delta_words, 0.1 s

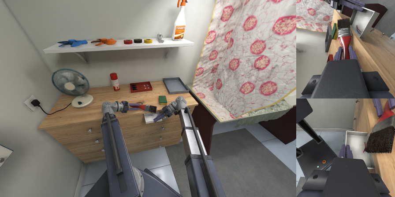R 56 619 472, -75 62 -22, -20 10 97, 2. L -79 565 564, 82 40 41, -16 85 -51, 22. Camera 1450, 0 65 76, 100 0 0

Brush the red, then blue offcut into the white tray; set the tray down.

R right 1 down 1 near 4 tipaway 0 close 2 L left 2 up 2 near 1 tipright 1 close 21
